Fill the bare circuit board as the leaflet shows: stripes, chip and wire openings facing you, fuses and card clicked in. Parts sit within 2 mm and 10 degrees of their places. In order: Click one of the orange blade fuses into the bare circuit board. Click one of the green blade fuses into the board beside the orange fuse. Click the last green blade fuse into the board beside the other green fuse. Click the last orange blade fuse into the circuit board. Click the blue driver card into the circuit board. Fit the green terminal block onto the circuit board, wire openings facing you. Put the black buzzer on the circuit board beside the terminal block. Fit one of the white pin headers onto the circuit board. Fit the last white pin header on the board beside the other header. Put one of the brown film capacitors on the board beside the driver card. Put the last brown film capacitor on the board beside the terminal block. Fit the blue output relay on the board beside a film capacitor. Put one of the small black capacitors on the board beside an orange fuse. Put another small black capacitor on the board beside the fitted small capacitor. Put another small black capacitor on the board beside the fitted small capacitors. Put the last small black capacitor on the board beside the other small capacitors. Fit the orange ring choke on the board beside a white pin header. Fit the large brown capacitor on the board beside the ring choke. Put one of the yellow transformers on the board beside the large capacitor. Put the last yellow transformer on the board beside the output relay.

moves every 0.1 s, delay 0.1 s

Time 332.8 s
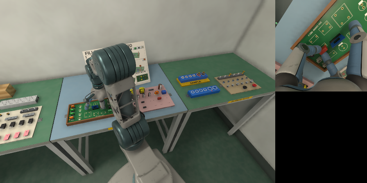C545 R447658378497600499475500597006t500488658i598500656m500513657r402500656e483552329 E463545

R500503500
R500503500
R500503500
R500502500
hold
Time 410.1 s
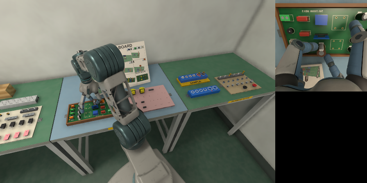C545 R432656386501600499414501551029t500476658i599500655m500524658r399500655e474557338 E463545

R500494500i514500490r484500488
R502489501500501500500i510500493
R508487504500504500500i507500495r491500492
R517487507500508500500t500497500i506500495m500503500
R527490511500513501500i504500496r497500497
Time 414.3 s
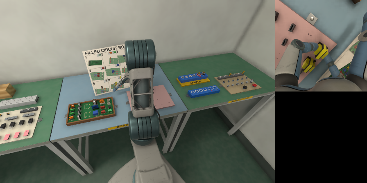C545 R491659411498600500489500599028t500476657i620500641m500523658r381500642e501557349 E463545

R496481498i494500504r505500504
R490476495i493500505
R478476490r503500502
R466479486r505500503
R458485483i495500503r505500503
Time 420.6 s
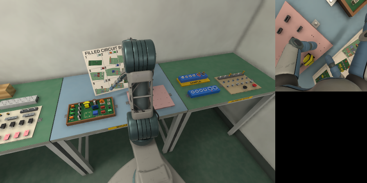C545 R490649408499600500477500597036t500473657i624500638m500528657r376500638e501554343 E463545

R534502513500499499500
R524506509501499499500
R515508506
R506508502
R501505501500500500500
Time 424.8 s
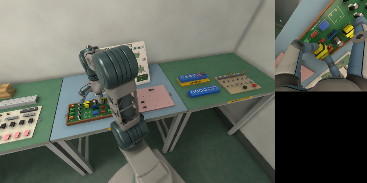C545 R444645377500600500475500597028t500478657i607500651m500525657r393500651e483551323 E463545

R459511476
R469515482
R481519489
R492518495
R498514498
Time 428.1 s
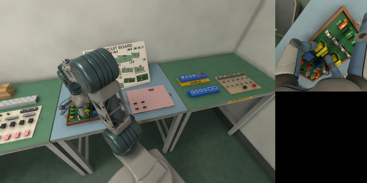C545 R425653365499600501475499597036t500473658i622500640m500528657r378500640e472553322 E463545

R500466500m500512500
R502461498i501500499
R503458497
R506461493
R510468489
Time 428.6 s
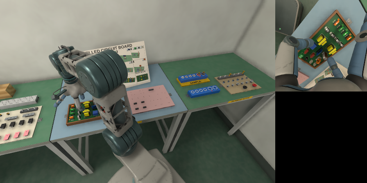C545 R426634364499600501475498597059t500461658i624500639m500539658r377500639e478551317 E463545

R513478486
R514490485
R511498487
R508501491
R504501495
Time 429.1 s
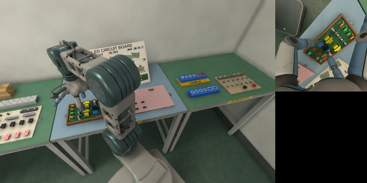C545 R432626357499600501475498597059t500461658i624500639m500539658r377500639e486550309 E463545

hold
hold
hold
hold
hold
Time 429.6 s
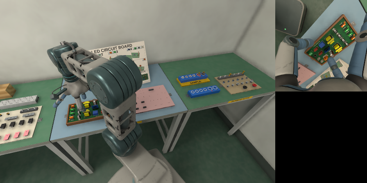C545 R432626356499600501475499597059t500461658i624500639m500539658r377500639e487550308 E463545

hold
hold
hold
hold
hold
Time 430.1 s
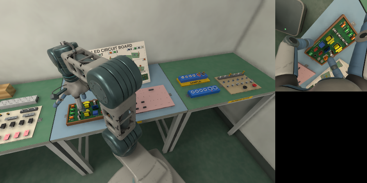C545 R432626356499600501475499597059t500461658i624500639m500539658r377500639e486550308 E463545

done
